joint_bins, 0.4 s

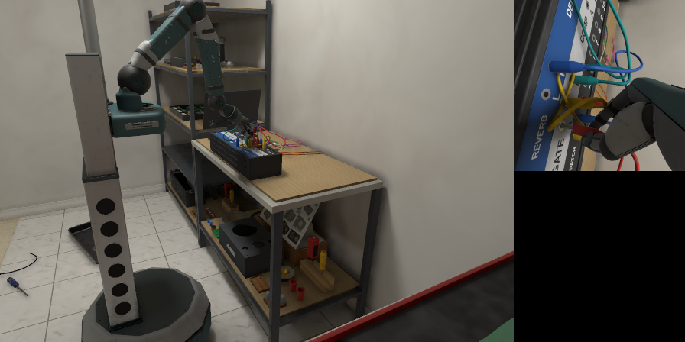R joints -4 38 135 -44 -58, 541 12 945, 45 -48 -75, 69 72 -5, 1, tips 19 35 124, 17 57 125, 6 45 63. Torso joints 736. Base. Camera -73 -1338 1339, 40 85 -35, 91 -42 0

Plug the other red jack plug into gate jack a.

129 133 126 125 128 0 130 135 122 130 122 121 128 128 129 128 128 128 128
